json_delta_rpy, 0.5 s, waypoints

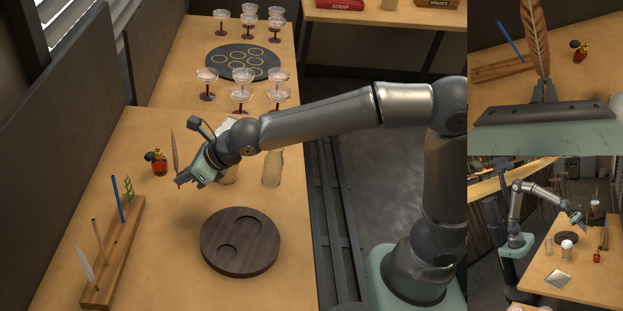R 642 -58 1002, 66 -14 -74, -22 -98 0, 5. Base. Camera 504 571 1653, 2 -74 -67, -100 -7 4

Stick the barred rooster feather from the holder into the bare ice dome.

{"arm": {"position": {"x": -75.6, "y": -129.4, "z": 45.6}, "rotation": {"roll": 0.0, "pitch": 0.3, "yaw": -15.3}, "grip": 0.06}, "base": {"forward": 0.0, "left": -0.2, "turn_left": 0.0}}
